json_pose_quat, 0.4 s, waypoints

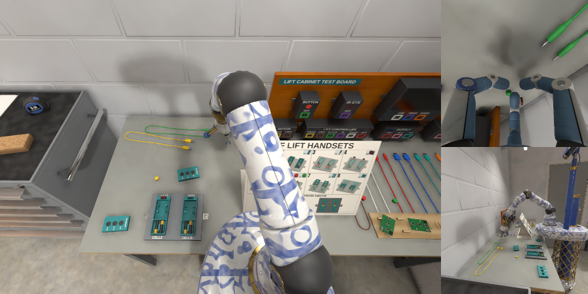R 612 119 46, 24 -13 -96, 97 11 23, 20, tips 0 -18 132, 15 9 132, -15 9 132. Base. Camera 12 151 793, 58 0 -82, 0 -100 0
{"arm": {"position": [0.612, 0.119, 0.046], "rotation": [0.135, 0.667, 0.732, 0.031], "gripper": 0.020, "thumb": [0.000, -0.018, 0.132], "index": [0.015, 0.009, 0.132], "middle": [-0.015, 0.009, 0.132]}, "base": [0.000, 0.000, 0.000]}

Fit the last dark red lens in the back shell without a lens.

{"arm": {"position": [0.721, 0.025, 0.040], "rotation": [0.170, 0.646, 0.743, 0.045], "index": [0.015, 0.009, 0.133]}}
